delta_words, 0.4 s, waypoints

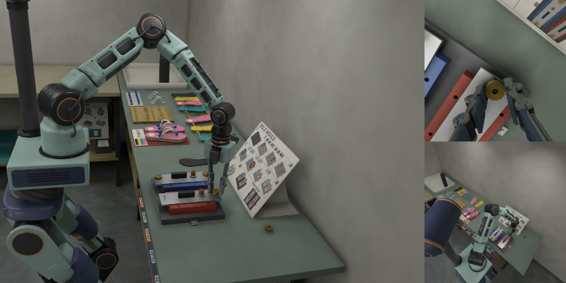R 71 741 1232, 0 100 -1, 91 -1 -41, 28. Base. Camera 1559, 3 41 91, 100 -8 0

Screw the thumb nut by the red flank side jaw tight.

R up 3 away 1 ccw 51 open 15 B500500500
